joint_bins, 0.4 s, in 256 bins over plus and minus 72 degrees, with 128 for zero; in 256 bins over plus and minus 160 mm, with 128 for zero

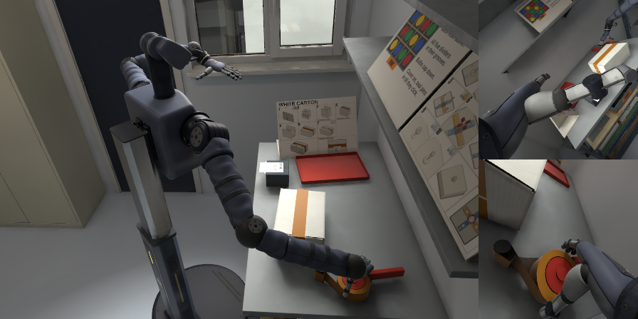R joints -29 57 27 57 107 -59 -82, 284 -677 44, -1 -1 -100, 94 33 -1, 96, tips 15 -24 117, 21 119 117, 4 117 119, -13 119 114, -28 114 95. L joints 114 79 -104 109 132 -56 -46, 469 262 423, 11 -26 -96, -38 88 -28, 96, tips 123 -4 33, 27 -144 97, 4 -154 102, -17 -144 98, -39 -123 85. Torso joints 871. Base. Camera -417 -1068 1095, 47 67 -57, 78 -62 -8

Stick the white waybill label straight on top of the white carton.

113 130 142 140 129 126 137 255 128 128 128 128 128 128 128 128 128 128 128 128 128 128 128 128 128 128 128 128 128 128 255 128 128 128 128 128 128 128 128 128 128 128 128 128 128 128 128 128 128 128
